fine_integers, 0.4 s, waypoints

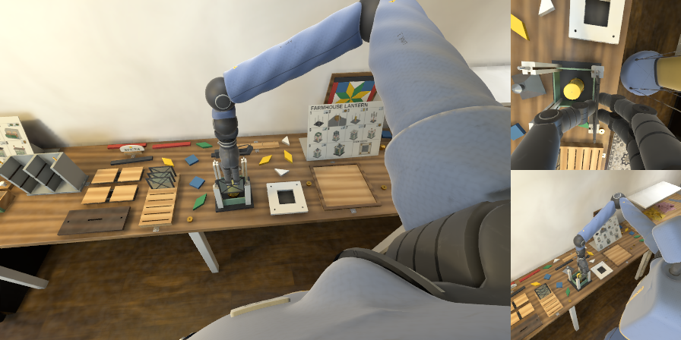R 640 -163 217, -5 2 -100, -96 28 6, 0, tips 0 -10 175, 15 11 178, -15 11 177. Base. Camera 128 -37 897, 58 -26 -77, -40 -91 0
63978,-16263,21696,18662,-24855,-736,0,0,-985,17529,1517,1141,17777,-1517,1127,17742,0,0,0

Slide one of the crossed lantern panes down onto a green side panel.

63932,-16328,16944,18691,-24881,-715,0,0,-412,17319,1517,186,17378,-1517,180,17293,2,0,3
